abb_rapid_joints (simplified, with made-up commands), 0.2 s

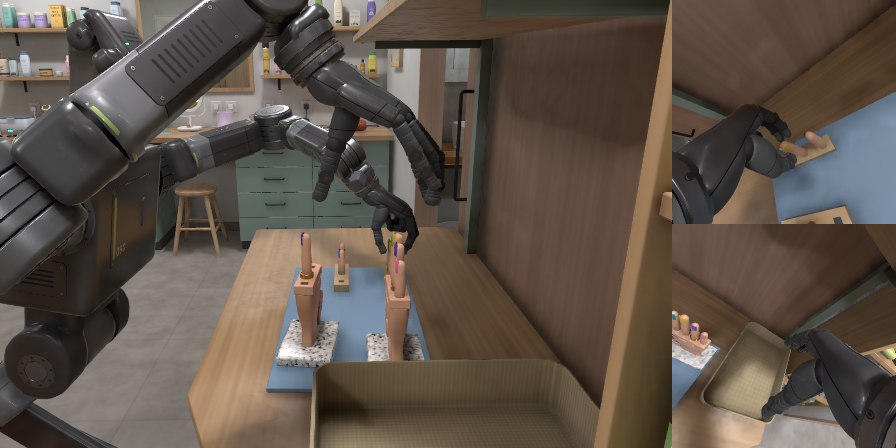R joints 126 57 -76 91 -96 95 -146, 531 -296 343, 1 -1 -100, 100 -1 1, 96, tips 15 -12 123, 21 106 124, 4 106 125, -13 107 122, -28 104 102. L joints 117 40 -107 101 66 -70 73, 590 197 99, 0 0 -100, -99 -11 0, 28, tips 15 -26 124, 23 -68 125, 6 -68 125, -10 -40 66, -21 -39 59. Torso joints 185. Camera 513 -839 475, -4 95 -30, 100 4 -1
T_ROB_R: MoveAbsJ [125.9,56.6,-76.0,90.7,-95.5,94.9,-146.2], v10, fine, tool0;
T_ROB_R: g_MoveTo 96.0;
T_ROB_R: Set_thumb [14.9,-12.0,123.1];
T_ROB_R: Set_index [21.1,105.7,124.2];
T_ROB_R: Set_middle [3.9,106.3,125.3];
T_ROB_R: Set_ring [-12.5,106.7,121.6];
T_ROB_R: Set_little [-28.1,104.4,102.2];
T_ROB_L: MoveAbsJ [117.1,40.4,-106.8,101.2,66.4,-69.7,72.8], v10, fine, tool0;
T_ROB_L: g_MoveTo 27.5;
T_ROB_L: Set_thumb [15.3,-25.8,124.3];
T_ROB_L: Set_index [23.4,-68.3,125.4];
T_ROB_L: Set_middle [6.4,-68.4,125.0];
T_ROB_L: Set_ring [-10.0,-40.3,66.2];
T_ROB_L: Set_little [-21.1,-39.0,59.5];
Set_torso [184.7];

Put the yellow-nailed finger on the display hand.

T_ROB_L: g_MoveTo 22.0;
T_ROB_L: Set_thumb [15.3,-29.8,124.3];
T_ROB_L: Set_index [23.4,-64.3,125.5];
T_ROB_L: Set_middle [6.4,-64.9,125.0];
T_ROB_L: Set_ring [-10.2,-40.9,65.8];
T_ROB_L: Set_little [-20.8,-39.0,59.5];
